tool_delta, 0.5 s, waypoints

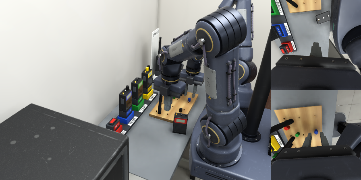R 277 703 1123, 0 100 0, 90 0 -44, 30. L 129 593 848, -1 100 0, 81 1 -59, 0. Base. Camera 763, 0 52 86, 100 -1 0

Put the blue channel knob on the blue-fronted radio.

R500502530500500501500 L500501500500500500500 B500500500
